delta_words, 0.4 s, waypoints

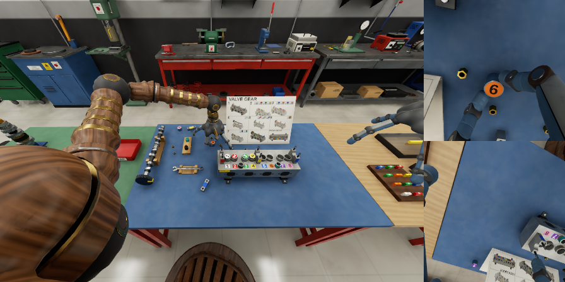R 639 391 339, 0 100 0, -94 0 35, 195, tips 0 -110 179, 146 0 157, 0 109 179, -146 0 157. L 5 664 630, -1 100 0, -56 0 -83, 28, tips 0 23 179, 146 0 158, 0 -25 179, -146 0 157. Base. Head 20 46. Camera 693, 0 72 69, 100 0 0

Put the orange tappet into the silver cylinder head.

R down 1 tipaway 0t500500500i500500500r500500500 L right 10 up 30 ccw 1 tipright 1 close 17t500494497i487500510m500509496r513500510 B500500499
